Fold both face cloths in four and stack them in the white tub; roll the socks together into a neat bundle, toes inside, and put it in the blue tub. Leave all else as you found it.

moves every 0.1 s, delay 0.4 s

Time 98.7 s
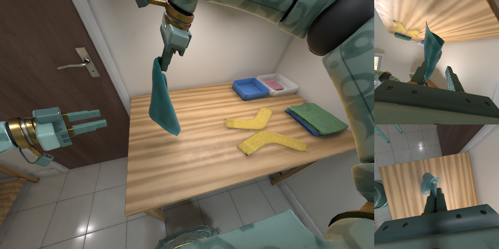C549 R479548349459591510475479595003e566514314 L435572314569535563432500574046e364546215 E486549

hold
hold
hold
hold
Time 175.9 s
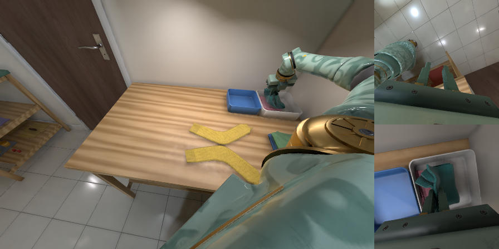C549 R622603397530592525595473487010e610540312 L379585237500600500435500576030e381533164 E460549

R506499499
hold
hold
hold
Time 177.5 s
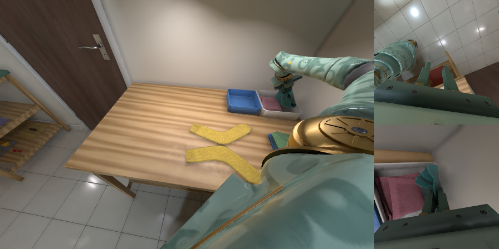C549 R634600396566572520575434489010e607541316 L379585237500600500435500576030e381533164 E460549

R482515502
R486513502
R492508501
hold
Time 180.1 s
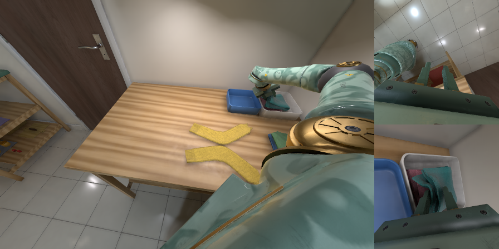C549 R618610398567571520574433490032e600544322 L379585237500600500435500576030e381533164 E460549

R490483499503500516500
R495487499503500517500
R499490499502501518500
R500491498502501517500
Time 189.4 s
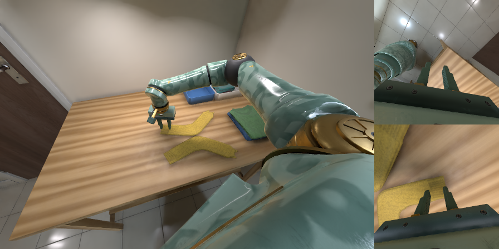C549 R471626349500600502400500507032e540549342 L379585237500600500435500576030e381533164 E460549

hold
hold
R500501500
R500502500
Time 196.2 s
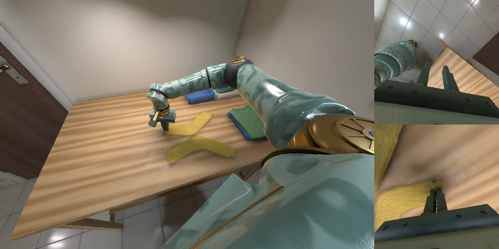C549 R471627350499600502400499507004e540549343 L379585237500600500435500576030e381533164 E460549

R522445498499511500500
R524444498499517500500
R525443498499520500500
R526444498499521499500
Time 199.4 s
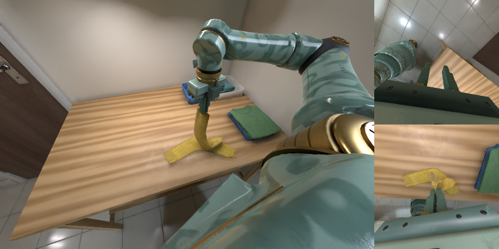C549 R511586331500600500584500555004e584536334 L379585237500600500435500576030e381533164 E460549

R479534486
R485524490
R493512495
R498503498
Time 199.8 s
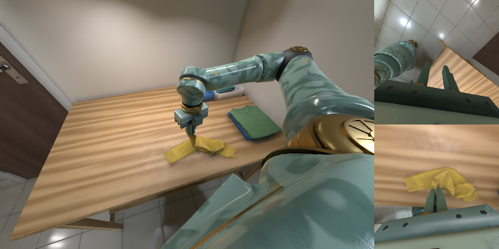C549 R500607323500600499584500555004e570544340 L379585237500600500435500576030e381533164 E460549

hold
R500500500
hold
hold
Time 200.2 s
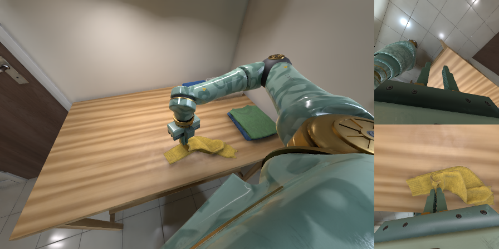C549 R496613320499600500584501555004e565547341 L379585237500600500435500576030e381533164 E460549

R492506496501500499500
R484514491502500497500
R480517489503500496500
R481517489503500497500
R483516490502500497500
R485514491502500498500
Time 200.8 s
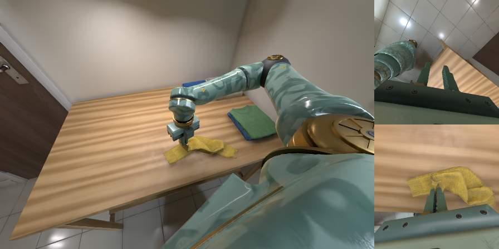C549 R494614320500600500583500555004e563548341 L379585237500600500435500576030e380533164 E460549

R490508494501500499500
hold
hold
hold
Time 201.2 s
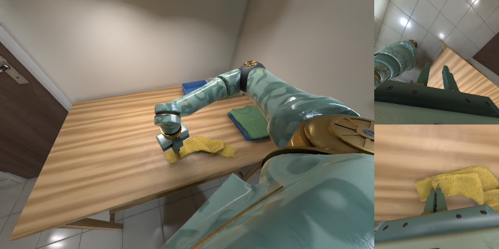C549 R485623315506600504583493555004e545554342 L379585237500600500435500576030e381533164 E460549

hold
hold
R500499500500500500540
R498500499500500500540
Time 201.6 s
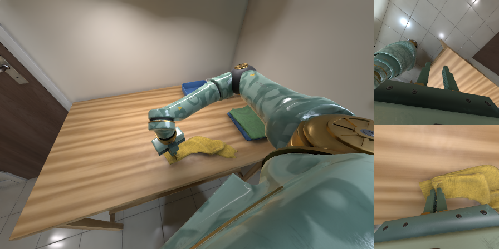C549 R484624314506600504583492555004e544554342 L379585237500600500435500576030e381533164 E460549

R497501498500500500534
R498501498
hold
R500501499
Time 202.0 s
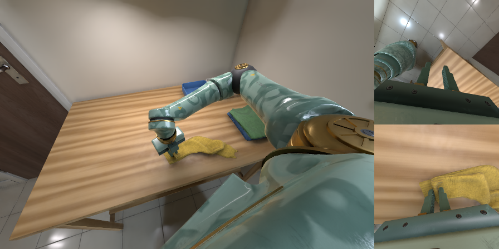C549 R483624314506600504583492555042e543554342 L379585237500600500435500576030e381533164 E460549

R500502499
hold
R501500500
hold
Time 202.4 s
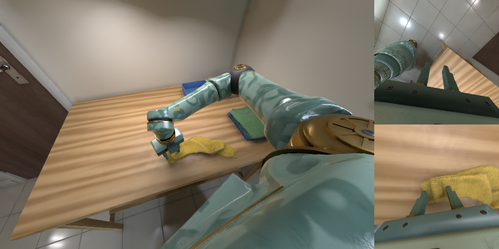C549 R483625313506600504583492555046e543555342 L379585237500600500435500576030e381533164 E460549

hold
hold
R500501500
R500502500
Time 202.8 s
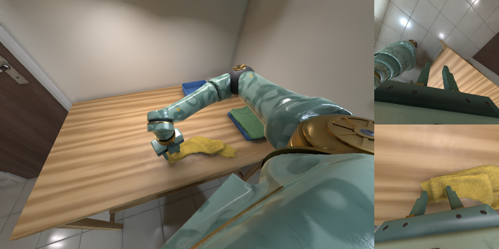C549 R483625313506600504583492555046e543555342 L379585237500600500435500576030e381533164 E460549

R500503500
hold
R501501499
hold
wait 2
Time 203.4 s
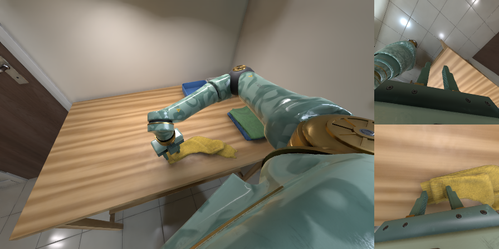C549 R483626313506600504583492555046e543556342 L379585237500600500435500576030e381533164 E460549

R500501500
R500502500
R500502500
R500502500
R501503500
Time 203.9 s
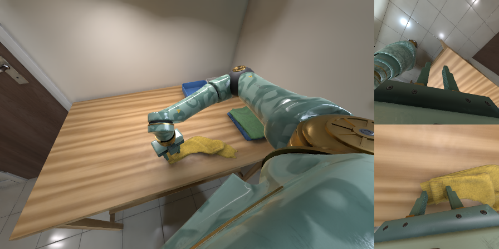C549 R483627313506600504583492555046e543556342 L379585237500600500435500576030e381533164 E460549

hold
hold
R500502500500500499460
R500502500500500499460
R501502500500500499462
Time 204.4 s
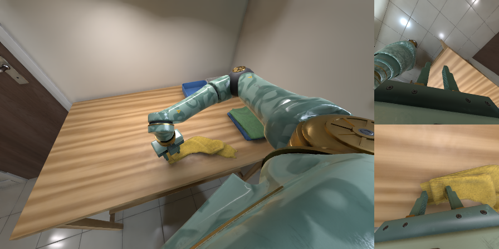C549 R483627313506600504583493555046e543556342 L379585237500600500435500576030e381533164 E460549

hold
R501502500
hold
hold
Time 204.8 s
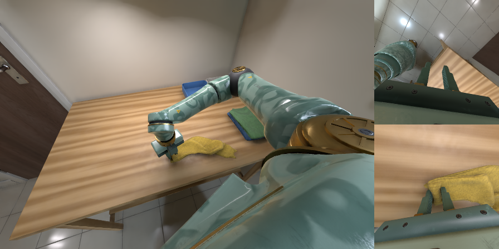C549 R483627313506600504583493555008e543556342 L379585237500600500435500576030e381533164 E460549

hold
R501503499
hold
R501502500
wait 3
R498489501499500502500 L500499500500500500540
R494474502499500503500 L500499500500500500540
R490460503498501505500 L501499500500500500540
R487450504498502506500 L501500499500500500540
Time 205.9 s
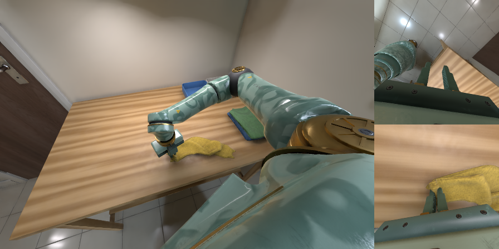C549 R483627313507600504583492555006e542556342 L379585237500600500435500576030e381533164 E460549

R483445506499506508500 L500500499500500500538
R479444507500510509500
R476444508501512511500
R475445509502514512500
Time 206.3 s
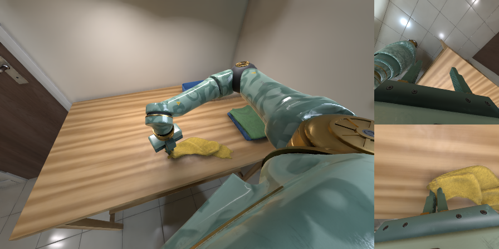C549 R480615314501600502584498554006e545549343 L379585237500600500435500576084e381533164 E460549

R475445509502515512500 L501499500
R475444509501515512500
R475445509502515511500
R475446510502515510500
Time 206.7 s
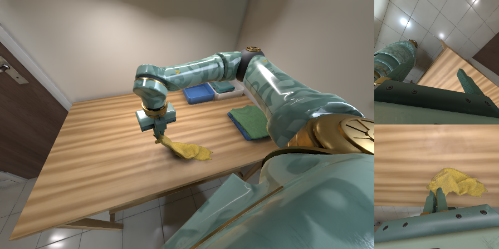C549 R470590317487599504590511541006e544540343 L379585237500600500435500576108e381533164 E460549

R470450511500516507500
R466457513498518502500
R460464516496521497500
R457468517494522494500
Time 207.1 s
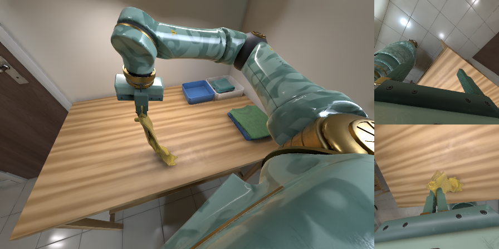C549 R460566321472595510594525521006e539530342 L379585237500600500435500576108e381533164 E460549

R458471516494521492500
R462474515495519493500
R470479511496515495500
R480485508498511497500
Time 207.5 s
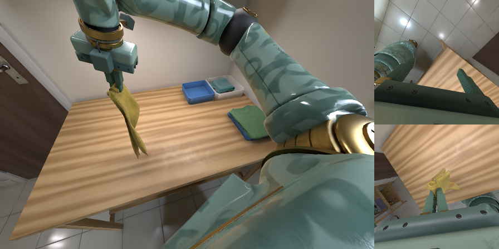C549 R444548327476596513596526492006e521518335 L379585237500600500435500576108e381533164 E460549

R490492505500506498500
hold
R500500501500500500500
hold
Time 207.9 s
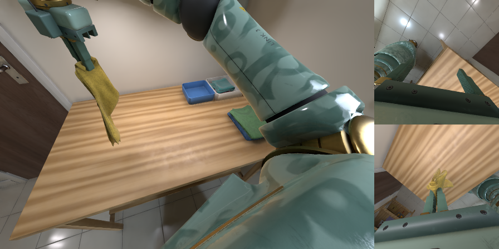C549 R429538332488599509593514467005e502508320 L379585237500600500435500576108e381533164 E460549

hold
hold
E504500
E523500
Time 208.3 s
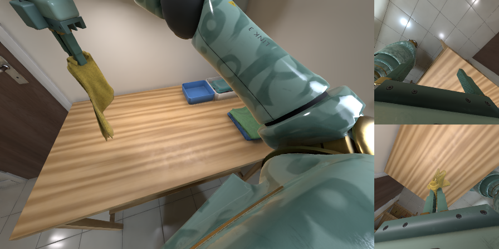C549 R427537333490599509592513464005e500508318 L379585237500600500435500576108e381533164 E460549

E551500
E576500
E582500
E566500
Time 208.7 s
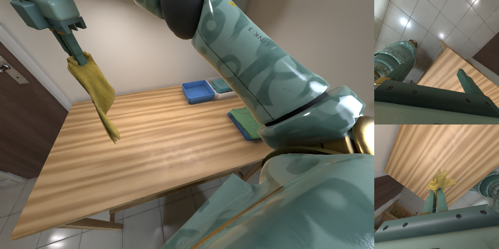C549 R428537334490599509592513464005e500508318 L379585237500600500436500577108e380533165 E460549

hold
hold
hold
hold
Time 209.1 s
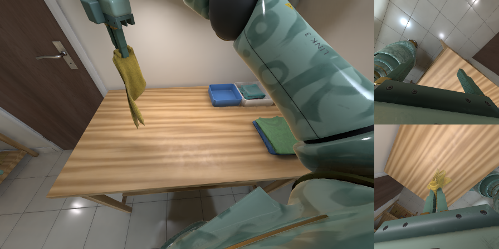C549 R462537350493599512577513438005e527508314 L388585273500600500461500592108e367533203 E477549

hold
hold
hold
hold
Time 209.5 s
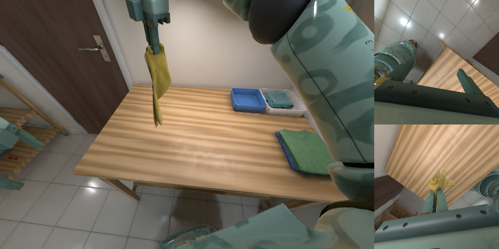C549 R474537353494599512571513431005e535508311 L392585283500600500470500595108e365533215 E483549

L500500500
L500501502501501501500
L500503504502503502500
L500505507502504502500
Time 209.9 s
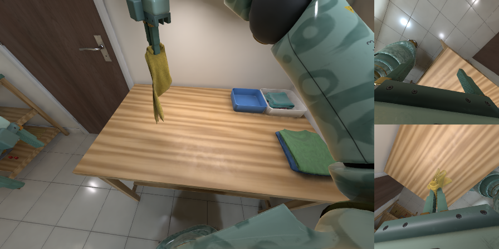C549 R474537353494599512571513431005e535508311 L392585283500600500470500595108e365533215 E483549

L499507510503506503500
L499510514504508504500
L500511517505510505500
L500513519506512506500
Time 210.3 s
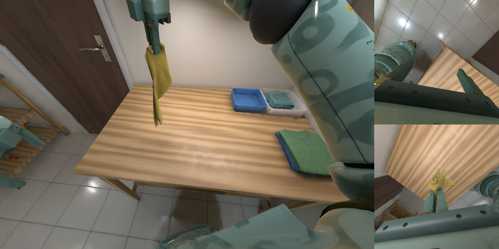C549 R474537353494599513571513431005e535508311 L392586285498600502473498596108e365533217 E483549

L501514522507515507500e502505512
L503516525508517508500e502503512
L505517529509519509500
L507517531510522509500
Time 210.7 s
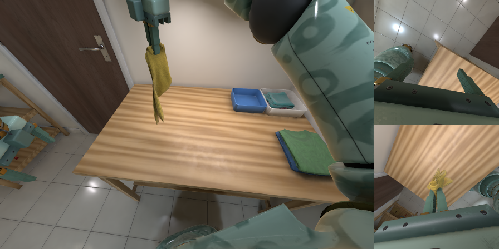C549 R474537353494599513571513431005e535508311 L392591291492599508486491599108e366536221 E483549

L510517533510525510500
L514517534511527512500
L518516535513528513500
L523514536514530514500
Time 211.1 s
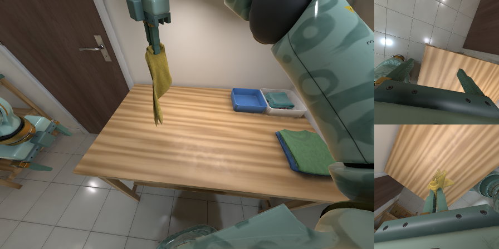C549 R474537353494599513571513431005e535508311 L393599303485596522514480597108e367539227 E483549

L527511536515531516500
L531507535516531518500
L534503533517531519500
L538499531518531519500
